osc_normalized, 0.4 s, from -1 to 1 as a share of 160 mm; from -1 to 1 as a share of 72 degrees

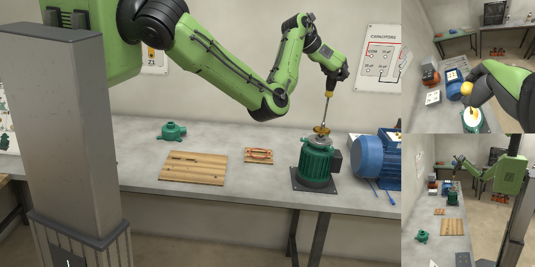R 577 -497 419, 62 -6 -79, -22 -97 -9, 25, tips 15 26 124, 24 65 125, 6 68 124, -10 44 56. Base. Camera -617 -619 767, 79 40 -46, 46 -89 2

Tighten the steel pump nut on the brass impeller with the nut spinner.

[0.006, -0.002, 0.006, 0.014, 0.052, 0.012, 0.76, -0.014, -0.110, 0.034, 0.008, 0.044, 0.016, 0.001, 0.056, 0.014, 0.000, 0.000, 0.000, 0.000, 0.000, 0.000]
